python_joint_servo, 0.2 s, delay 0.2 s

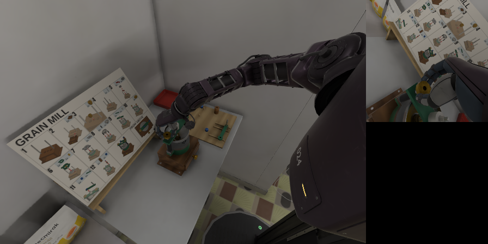R joints 28 55 -47 120 32 -66 43, 455 -183 226, 1 0 -100, 98 21 1, 23, tips 13 21 104, 20 57 105, 6 57 105, -9 36 47, -18 35 42. Torso joints 851. Base. Camera 262 182 742, 22 -63 -74, -96 -29 -4
arm.servo_j([0.487, 0.955, -0.815, 2.099, 0.564, -1.152, 0.758])
arm.gripper.move(0.023)
arm.move_thumb(0.013, 0.021, 0.104)
arm.move_index(0.020, 0.057, 0.105)
arm.move_middle(0.006, 0.057, 0.105)
arm.move_ring(-0.009, 0.036, 0.047)
arm.move_little(-0.018, 0.035, 0.042)
torso.move(0.851)
base.move(0.000, 0.000, 0.000)

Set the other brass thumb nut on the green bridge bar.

arm.servo_j([0.478, 0.954, -0.817, 2.093, 0.555, -1.142, 0.759])
arm.gripper.move(0.008)
arm.move_thumb(0.013, 0.030, 0.103)
arm.move_index(0.019, 0.054, 0.104)
arm.move_middle(0.005, 0.053, 0.103)
